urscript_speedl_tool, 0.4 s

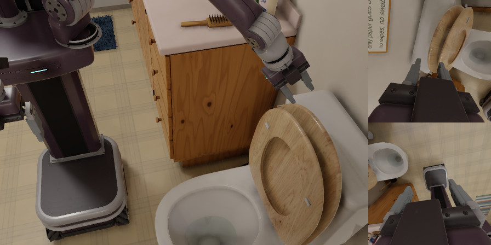R -357 550 410, 0 100 0, -97 0 -24, 94. L 303 595 598, 59 81 -1, -77 56 -31, 45. Camera 1604, 0 77 64, 100 -1 0

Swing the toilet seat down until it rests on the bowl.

speedl(in_tool([-0.001, 0.000, 0.087, 0.00, 0.00, 0.00]), a=5) # right
rq_move(0) # right
speedl(in_tool([-0.018, 0.050, 0.070, 0.00, 0.00, 0.00]), a=5) # left
rq_move(133) # left
